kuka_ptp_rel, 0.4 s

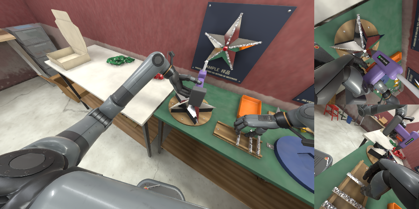R joints -2 81 0 116 110 -69 -53, 451 -334 870, -2 1 -100, 29 96 0, 19, tips 16 29 124, 25 65 125, 6 65 124, -14 65 121. L joints 44 27 -23 104 88 -83 138, 552 -76 1029, -16 -99 3, -7 4 100, 38, tips 17 -23 124, 27 -87 125, 6 -67 125, -14 -68 121. Torso joints 591. Base. Camera 127 18 1344, 65 15 -75, 23 -97 0

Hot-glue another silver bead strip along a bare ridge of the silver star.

R: PTP_REL {A1 -0.58, A2 -0.03, A3 0.20, A4 0.14, A5 -0.27, A6 0.46, A7 0.21}
R: GRIP(19.3)
L: GRIP(22.7)
L: SET_ring({ring_x -0.1, ring_y 1.2, ring_z 0.0})
